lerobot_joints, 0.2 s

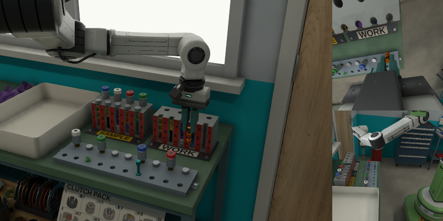R joints -34 65 94 94 -65 -88 -62, 755 -150 937, 0 0 -100, -1 -100 0, 13. Torso joints 547. Base. Camera -131 -412 1434, 84 32 -44, 36 -93 2
{"j1.pos": -33.6, "j2.pos": 65.2, "j3.pos": 94.5, "j4.pos": 94.3, "j5.pos": -65.0, "j6.pos": -87.9, "j7.pos": -61.6, "grip.pos": 14, "t1.pos": 547.1, "forward.pos": 0.0, "left.pos": 0.0, "turn_left.pos": 0.0}

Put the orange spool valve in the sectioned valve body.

{"j1.pos": -30.9, "j2.pos": 67.8, "j3.pos": 90.4, "j4.pos": 85.9, "j5.pos": -67.9, "j6.pos": -88.1, "j7.pos": -54.7, "grip.pos": 11, "t1.pos": 547.9, "forward.pos": 0.2, "left.pos": -0.2, "turn_left.pos": 0.0}
